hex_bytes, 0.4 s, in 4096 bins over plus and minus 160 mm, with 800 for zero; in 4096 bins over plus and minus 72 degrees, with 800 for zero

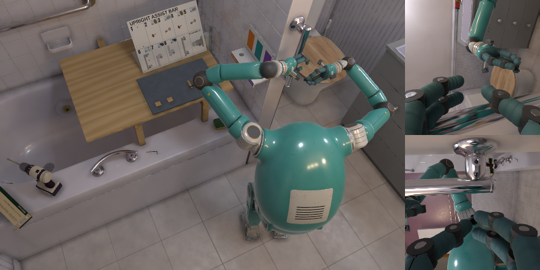R 551 1298 1133, -91 7 -41, 5 100 4, 0, tips 0 -9 146, 12 10 147, -12 6 146. L 472 1144 1082, 77 39 50, -33 92 -21, 21, tips 0 20 145, 12 -19 146, -12 -18 146. Base. Camera 2329, 2 85 53, 100 -2 0

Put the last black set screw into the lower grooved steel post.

9E7872864800800800FFF8008008008008008008008008007F87FF7FE800800800D38800800800800800800800800800800800800
